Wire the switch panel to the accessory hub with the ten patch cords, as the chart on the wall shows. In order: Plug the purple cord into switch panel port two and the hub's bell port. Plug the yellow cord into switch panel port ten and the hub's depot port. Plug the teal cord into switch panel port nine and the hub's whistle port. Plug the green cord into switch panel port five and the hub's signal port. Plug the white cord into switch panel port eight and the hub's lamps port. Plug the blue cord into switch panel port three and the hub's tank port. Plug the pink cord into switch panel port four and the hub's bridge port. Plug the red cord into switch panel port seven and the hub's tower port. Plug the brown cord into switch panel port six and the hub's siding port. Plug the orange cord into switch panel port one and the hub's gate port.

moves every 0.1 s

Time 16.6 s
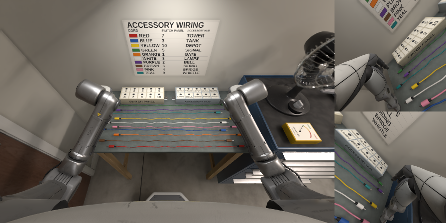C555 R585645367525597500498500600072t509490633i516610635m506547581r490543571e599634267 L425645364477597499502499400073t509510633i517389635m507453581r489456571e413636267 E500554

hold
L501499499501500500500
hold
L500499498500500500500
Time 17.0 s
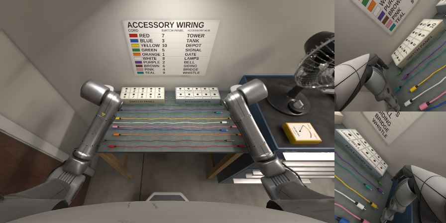C555 R586645367525597500498500600072t509490633i516610635m506547581r490543571e599634268 L428645365475597500502500400073t509510633i517389635m507453581r489456571e415637267 E500554

R500499500500500499500t501504501i500499501 L500499499500500501500t501496501i500502501
R500499502500500496500t501507501i500495501 L501499502500500504500t501493501i499506501
R501499506501499492500t502510500i500492500 L502500506500501508500t501490500i499509500
R504500512501498487500t502510500i500491500 L503502512500501513500t502490500i500510500
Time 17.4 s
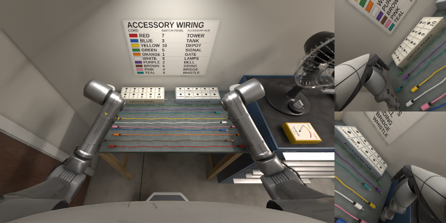C555 R586644368531595501498499600062t510497634i516604636m506547581r490543571e599634269 L428645366469595500501500400062t510503634i516396636m507453581r489456571e415636269 E500554

R506503517501498484500t502510500i500490500 L505504517500501516500t502490500i500509500
R507508520501498483500t502510500i500490500 L506510519501501517500t501490500i500509500
R507514521501497482500t502511500i500490500 L506516517501501517500t502490500i500510500
R505520516501497482500t502511500i500490500 L505522512501501518500t502489500i500510500
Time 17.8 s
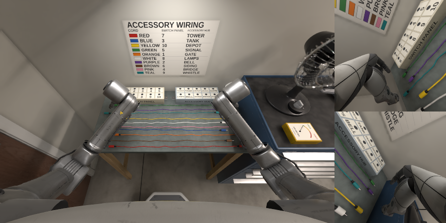C555 R590648377553584503494500600042t512510634i517591636m506547581r490543571e600631275 L429649374447585500500500400043t512490634i516408636m507453581r489456571e417633276 E500554

R503525510502497483500t502511500i500490500 L503525506501501518500t502490500i500510500
R500529504502497483500t502509500i500489499 L502527502501502517500t502490500i500511500
R498529500502497482500t501508500i499489499 L502527500501502517500t501492500i500511500
R497525498501497482500t501507500i500489500 L502523499501501517500t501493500i500511500
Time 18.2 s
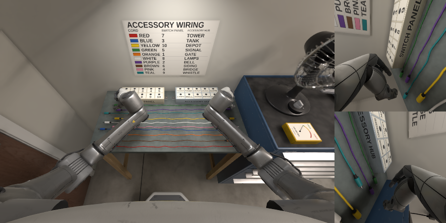C555 R591659380574567508490499600024t514522634i516578635m506546580r490543571e598631275 L430660376426567501498500400025t514478634i516422636m507453580r489456571e419634278 E500554

R498520498501497484500t501507500i500489500 L501518499500501516500t501493500i500511499
R498514499501497487500t501508500i500491500 L501513498500501513500t501491500i500507499
R498508499501498491500t501509500i500496500 L501508498500501509500t501491500i500506500
R499503498501499495500t500502499i500496499m500501500 L500503499500500505500t500497499i501505499m500500499
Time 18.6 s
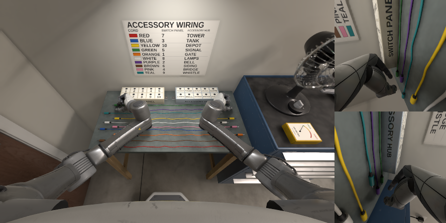C555 R591665380585551511487500599009t515532634i517567635m506546580r490543571e596632275 L430665376414551502497499400010t515468634i517432635m507453580r489456571e422634279 E500554

Rt501514496i503483495m500500497r500501498 Lt501485495i503519494m500500497r500500498
R500499499t500500501i500499500m500501500r499500500 L500499499t500500501i500501500m500499500r500501500
Rt500500501m500500501r500500501 Lt500501502i499495502m500500501r500500501
Rt499500500i499501500m500500501r500500501 Lt499502501i499496502r500500501
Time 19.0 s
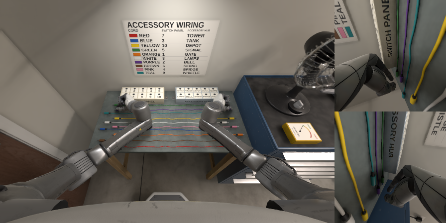C555 R591665380586550512486500599000t516537633i518560634m506547579r489543571e596632275 L430665376413550502498499400000t517462633i518441634m507453579r489457570e422634280 E500554

Rt501515495i502486495m500500497r500500497 Lt501485495i502513495m500500497r500499498
R499499499t500499501i500503501m501500500r499500500 L499499498t500500501i500498500m500500501r501500500
Rt499495502m500500501r500500501 L499498498t499504502i499493502m500500501r500500501
R499499499 Lt499507502
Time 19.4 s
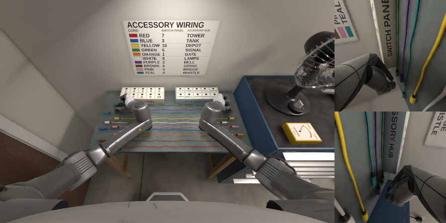C555 R591665380586550512486500599001t517538634i517563635m507547580r489543571e596632275 L430665376413550502498499400000t517462634i517438634m507453580r489456571e422634279 E500554

Ri499503501
hold
hold
R500502499 L500502499
R500506499 L500507499
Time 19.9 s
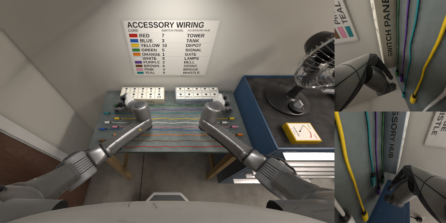C555 R591666380586550512486500599005t516536634i517566636m507547580r489544571e596632275 L430666376413550502498499400005t516465634i517435635m507453580r489456572e422634279 E500554

R500510499 L500510500
R501513499 L500512500501499500500e503499504
R501513499 L499512500501498500500
R500511498 L499511499
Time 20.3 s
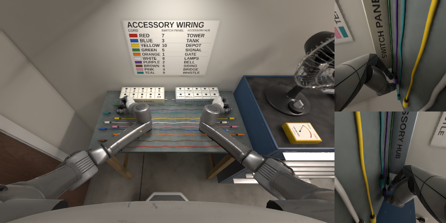C555 R591671380586550512487500599005t516536634i517566636m507547580r489544571e595633275 L430670376413550501499500400005t516465634i517435635m507453580r489456572e424634280 E500554

R500508498 L500508499500499499500
R500505499 L500505499
R499502499 L500503499500499500500
hold
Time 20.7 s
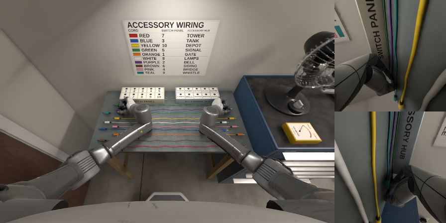C555 R591674380586550512487500599005t516535634i517566636m507547580r489544571e594633275 L430673376413550500500500400005t516465634i517435635m507453580r489456572e425634281 E500554

hold
hold
Rt500502500i500497500 Lt501497500i500502500
Rt501505500i501494500 Lt501494500i500505500
hold
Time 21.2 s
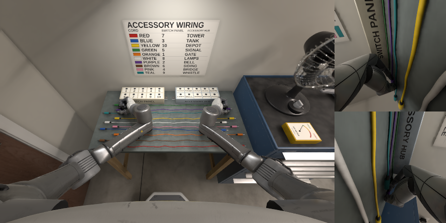C555 R591674380586550512487500599005t516535634i517565636m507547580r489544571e594633276 L430673377413549499501500400005t516465635i517436636m507453580r489456572e425634281 E500554

Rt501506500i501492499 Lt501493500i501505500
Rt501507499i501492499 Lt501495498i501503499
Rt501506498i501493498 Lt502487496i502510497m500500498r500500498
Rt501513495i502487495m500500497r500500498 Lt502480494i502517494m500500496r500500497
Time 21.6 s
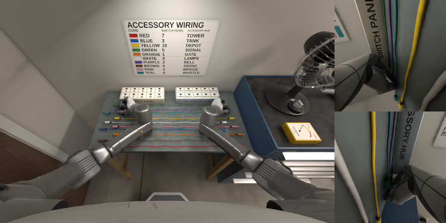C554 R591673381586550512487500599001t516537635i517562637m506547580r489544571e594633276 L430673377413549499501500400002t516464635i518439636m507453580r489456571e425634282 E500554

Rt502519493i503482492r500500497 Lt503477493i503519493r500500497
Rt502519493i504480492m500500496r500500497 Lt502478493m500500497r500500497
Rt502519494m500500497r500500497 Lt502478493m500500497r500500497
Rt502518494m500500497r500500497 Lt502479493m500500497r500500497
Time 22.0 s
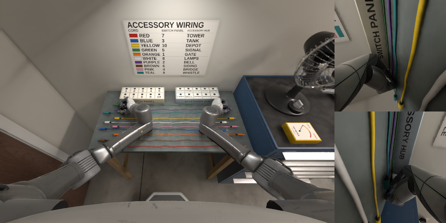C554 R591673381586550512487499599000t517539634i518561636m507547576r489544568e594633276 L430673377413549499501500400000t516462635i517440636m507453575r489456567e425634281 E500554

Rt502518494m500500497r500500497 Lt502479493m500500497r500499497
Rt502518494m500500497r500500497 Lt502479492m500500497r500499497
R499503499t502518494m500500497r500501497 L499501499t502478492m500500497r500499497
R497501499t502518494m500500497r500501497 L498499499t502479493m500500497r500499497
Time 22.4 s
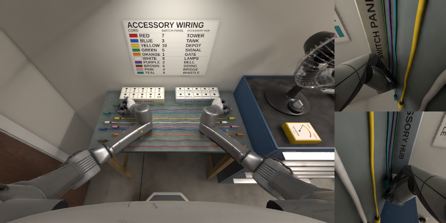C554 R591673381586549512487499599000t517539634i519561636m507547573r489544564e594633276 L430673377413549499501500400000t516462635i517440636m507453572r489455564e425634281 E500554

R494499499499500501500e499499504 L497495499500500499500t502479493m500500497
R489493499500502504500t502518493m500500497r500501498 L494487499501499496500t502479493m500499497r500499498
R485487499502504508500 L492480499503497492500t502479493r500499499
R481481499504505512500t503516495i500484494m500501498r500501498 L489475499505495489500t502479493
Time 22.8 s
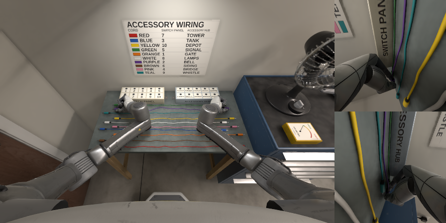C555 R587671380583554510490498599000t517539634i520561636m507547569r489545561e593633276 L428669376417555499503502400000t516462635i517440636m507452568r489454560e422634279 E500554

R480478499505507515500t502510497i499489496r500501499 L487472499506493486500t502479493
R480478499506508516500t502508498i499490497 L487471499507493485500t502479493
R480479499506508516500t503509498i501491497 L488471499507493485500t502479493
R481480500506508516500t503509498 L488471500507493485500t502479492i503519492e493497500
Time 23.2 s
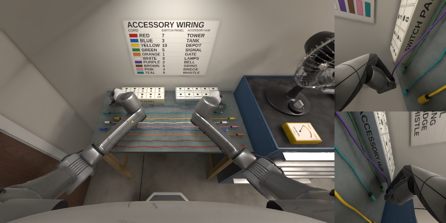C555 R578663380569572507502489599001t516538635i517561636m507548568r489546560e587635276 L423657376431572497514510401000t516462635i517439636m507451568r489453560e419634277 E500554

R481480500506508515500t503510497i501491497r500500501 L489472501506493485500t502479492
R481480499506507515500t503510497m500500501 L492472504506493485500t502479493
R481480499506507516500t503510497 L497473508507493485500t502479493
R482480499506508516500e484501506 L504477512507493485500t502479493
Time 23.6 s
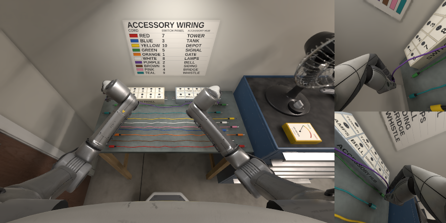C555 R569655380550586507517483597001t516538635i517561636m507548569r489546561e579637277 L421647378450587499527515405000t516462635i517440636m507451568r489453560e419633278 E500554

R482480499506508516500e492498509 L510482516506493485500t502479493
R482481501505508516500e496496511 L514488518506493485500t502479493
R481483502505507516500e498494512 L516492518507493485500t502479493
R480484505506507516500e496494513 L516495518507494484500t502479493
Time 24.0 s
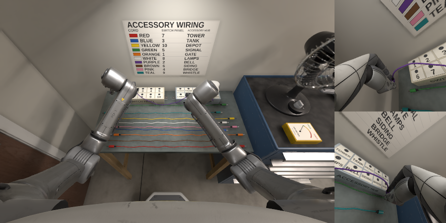C555 R560648380529595510532481593001t516538635i517561636m507548569r489546561e577636280 L427642386471596504540516410000t516462635i517440636m507451568r489453560e426632284 E500554

R481485507506508516500e497494514 L517495518508494484500t502479493
R481487509505508516500e496493514 L517496517507493485500t502479493e508495511
R481489512505507516500e498492515 L517495517507493485500t502479493e500492512
R482491515506507516500t503510497i502490497e498493513 L516496517507494485500t502479493e498492511
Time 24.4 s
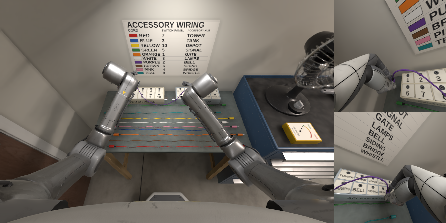C555 R550642385506599515547484587001t516538635i517561636m507548569r489546561e575633285 L435640395493599513553514416000t516462635i517440636m507451568r489453560e430630289 E500554

R483493516506508516500t503512496i502488496m500500499e499493513 L516497518507494484500t502479493e498493510
R483495516506508516500t503514495i502486495r500500499e499493512 L516497518507493484500t502479493e499493510
R484497517506507516500t503515495i502484494e500494510 L516500517507493484500t502479493e501495507
R484503516506507516500t503517494i503483493e500496507 L516506515507493484500t502479493e505499503
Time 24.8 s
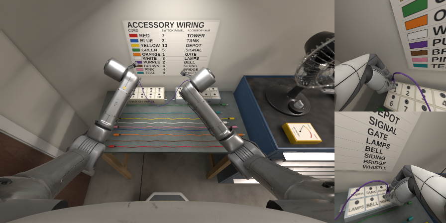C555 R542641393485596524560490579000t517538634i517561636m507548568r489546560e575630290 L443640404515596523564509423000t516462635i517440636m507451568r489453560e430627293 E500554

R486510514506507516500t504518494i504481493e502498503 L514513513507494485500t502479493e503501499
R490517509506507515500i503482493e504502496 L509518509507494485500t502479493e499504494
R494521505506506514500e501506490 L505522504506494487500t502479493e498506491
R498520501504504509500e498507490 L502521500504496492500t502479493e496505492
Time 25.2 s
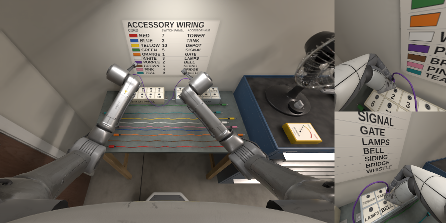C555 R536647398467588534570498572000t517538634i517561636m507548568r489546560e575631288 L448647409532588534572501430000t516462635i517440636m507451568r489453560e430629290 E500554

R500517499502502504500e498504493 L501516499503499496500t502479493e496503495
R500511499t504516495i503484494 L500511499t502479493
R500506499t503511497i502490497 L500506499t502479493
Rt503509497i501491497 L500502499t502479493
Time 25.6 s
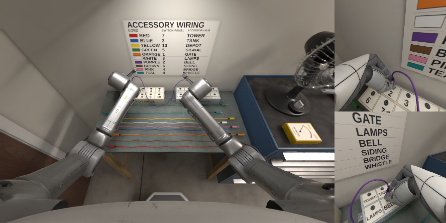C555 R536652399465587536571500570000t516538634i518561636m507548568r489546560e575633286 L448653409535586536572500431000t516462635i517440636m507451568r489453560e429630288 E500554

Rt503509497 Lt502479493
R500499499t503509498m500500501r500500501 Lt502479493
Rt503509498 Lt502479493
Rt503510497 Lt502479493
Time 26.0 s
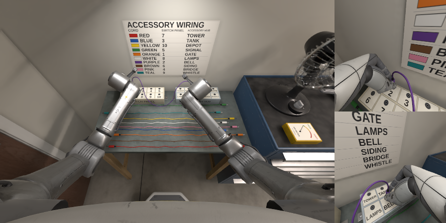C555 R536653399465587536571500570001t516538635i517561636m507548568r489546561e575633286 L448653409535586536572500431000t516462635i517440636m507451568r489453560e429630288 E500554

Rt503510497 Lt502479493
Rt503510497 Lt502479493
Rt503509497 Lt502479493
Rt503509497 Lt502479493
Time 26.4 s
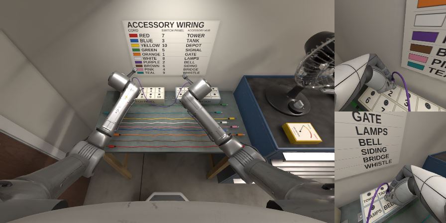C555 R536653399465587536571500571001t516538634i517561636m507548569r489546561e575633286 L448653409535586536572500431000t516462635i517440636m507451568r489453560e429630288 E500554

Rt503509497 Lt502479493
R501500498t503509498 L501500499t502479493
R501501498t503510498 L502501499t502479493
R501502498t503510498 L502503499t502479493
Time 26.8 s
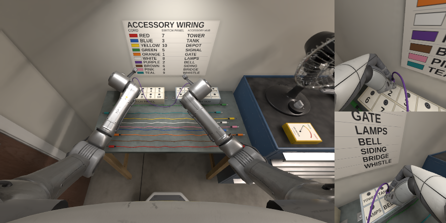C555 R536653398465587536571500571001t516538634i517561636m507548569r489546561e575633286 L448653409535586536572500431000t516462635i517440636m507451568r489453560e429630288 E500554

R501504499t503510497 L501505499t502479493
R500506499t503510497 L500506499t502479493
R500507499t503510497 L500506498t502479493
R500505498t503509497 L500505498t502479493
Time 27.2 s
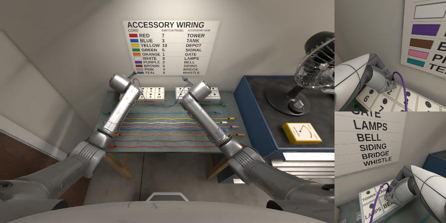C555 R536656398465587536571500571001t516538635i517561636m507548569r489546561e575633285 L448656409535586537572500431000t516462635i517440636m507451568r489453560e430630288 E500554

Rt503509497 Lt502479493
Rt503511497i502489496 L500502499t502479492
R500501500t503513496i502487495m500500499r500500499 Lt502479492
Rt504515496i503486495 Lt502479492
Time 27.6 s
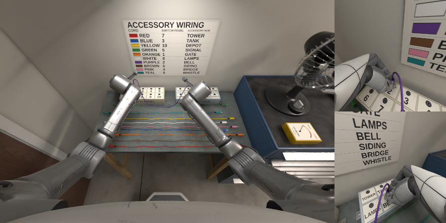C555 R536656398465587536571500570000t516538634i517561636m507548569r489546561e575633285 L448656409535586537572500431000t516462635i517439636m507451568r489453560e430631288 E500554

Rt504516495i503484495 Lt502479493
Rt504518494i503483494 Lt502479493
Ri502481493 Lt502479493
Rt504521492i503478491 Lt502476491i504521491
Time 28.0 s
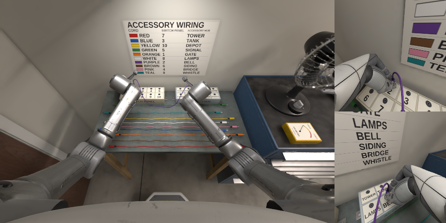C555 R536656398465587536571500570000t517539634i518561636m507548568r489546560e575633285 L448656409535586537572500431000t516462635i517440636m507451568r489453560e430631288 E500554

R499502499t506531486i506469484m500500501 L500503499t504466485i506531485
R499503498t506533484i507467482 L500504499t504463483i507533483
R499505498t506534484i507466482 L500506499t504463482i507534482
R499508499t506533484m500500499 L500508499t504464483
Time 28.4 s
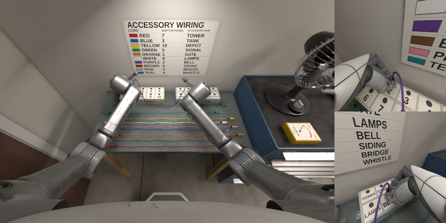C555 R536657398465586536571499570000t517540634i517561636m507548569r489546560e575634285 L448657410535586537572500431000t517461635i517440636m507451568r489453560e430631288 E500554

R499509499t506533484 L501509498t504464483
R499511498 L501512498t504464483
R499513499 L501514499t504464483
R499515499 L501515499t504464483
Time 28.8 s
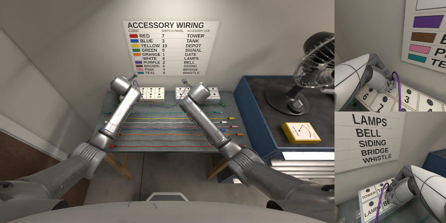C554 R536659399465586537571499571000t517540634i517561636m507548568r489546560e574634285 L448659410535586537572501431000t517460635i517439636m507451568r489453560e430631289 E500554

Rt504533485i507465482 L501512499t505465483
Rt504532485 Lt505465483
Rt504532485 Lt505465483
Rt504532485 Lt504465484
Rt503526489i505471487 L501511499t503471488i505529487
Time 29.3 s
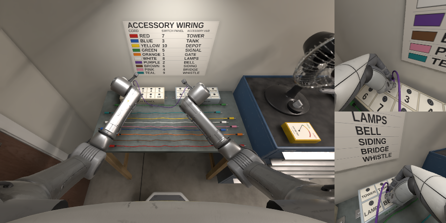C554 R536659399465586537571499570000t517540634i518561636m507548568r489546560e574634286 L448659411535586538572501431000t517460635i517439636m507451568r489453560e430631289 E500554

R500505499t501510497i502488496 L501506499t501489496i502511496
R500500499t500499500i499500500 L500500499t500501500i499500500
R500499499i499500500 L500499499
R500499498i500501500 Li500500499
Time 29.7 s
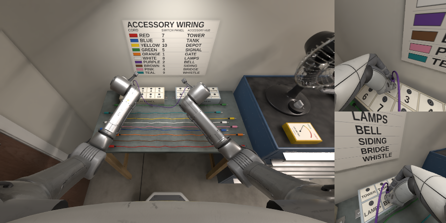C555 R536659398465587536571500570001t516538634i517563637m507548568r489546560e574634284 L448659409535586536572500431002t516463635i517437636m507451568r489453560e430631287 E500554

R501495497t500500499 L500496497t500500499i500500499
R503491496t500498499i500502499 L499492496t500502499i500498499
R505483494t500496500i500503499e507497502 L496485495t500504500i500496500m500500502r500501503
R507477492t499497500e509497503 L494479493t500503500m500503505r500502506
